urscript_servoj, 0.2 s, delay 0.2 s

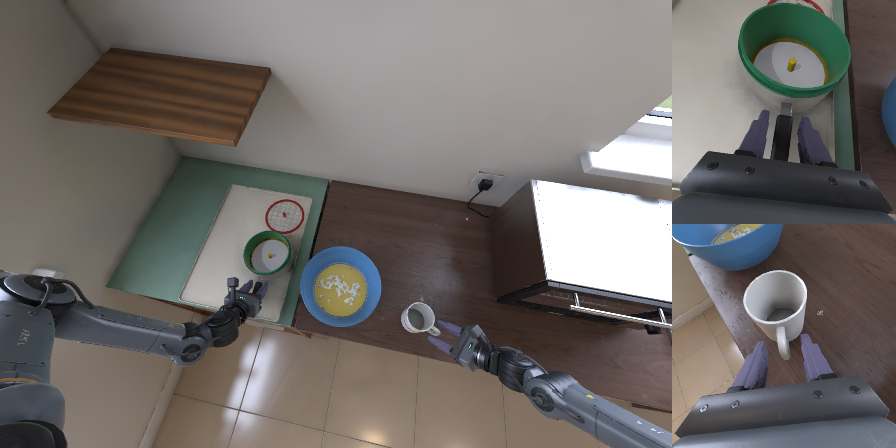R joints 56 63 -123 95 7 12 -133, 360 -260 65, 29 65 -71, 91 -40 0, 46. L joints 38 58 -120 103 45 -44 -102, 350 317 48, 69 4 -72, 6 -100 1, 41. Torso joints 555. Base. Camera 221 16 908, 43 12 -89, 26 -97 0
servoj([0.9819, 1.0934, -2.1527, 1.6549, 0.1155, 0.2030, -2.3210]) # right
rq_move(130) # right
servoj([0.6630, 1.0064, -2.1020, 1.7984, 0.7768, -0.7726, -1.7798]) # left
rq_move(143) # left
set_torso([0.555])
set_base([0.000, 0.000, 0.0000])

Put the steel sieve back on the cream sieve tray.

servoj([0.9974, 1.1113, -2.1524, 1.6803, 0.1005, 0.1963, -2.3243]) # right
servoj([0.6705, 1.0235, -2.1009, 1.8288, 0.7813, -0.7799, -1.7978]) # left
rq_move(118) # left
